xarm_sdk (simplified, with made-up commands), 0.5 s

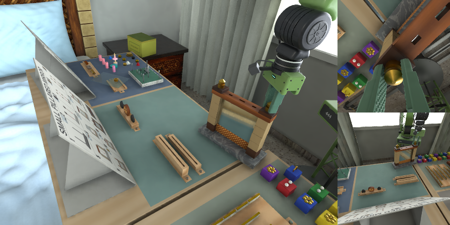R 614 160 212, 1 0 -100, 8 -100 0, 21. Base. Camera 957 686 585, -6 -80 -59, -100 4 4
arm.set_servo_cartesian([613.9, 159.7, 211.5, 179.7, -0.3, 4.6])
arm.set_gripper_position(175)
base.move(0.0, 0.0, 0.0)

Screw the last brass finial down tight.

arm.set_servo_cartesian([613.9, 159.7, 207.5, 179.7, -0.3, -25.3])
arm.set_gripper_position(95)
